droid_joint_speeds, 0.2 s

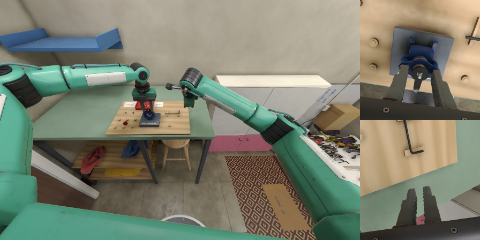R joints 75 12 -67 92 -132 96 151, 673 31 145, 48 7 -87, 87 10 49, 11. L joints 105 41 -109 91 101 -81 54, 644 248 108, 0 0 -100, 13 -99 0, 35. Torso joints 583. Camera 138 10 537, 71 8 -70, 11 -99 0

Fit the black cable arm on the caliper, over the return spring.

[0.00, 0.00, 0.00, 0.00, 0.00, 0.00, 0.00, 0.90, 0.00, 0.00, 0.00, 0.00, 0.00, 0.00, 0.00, 0.65, 0.000]
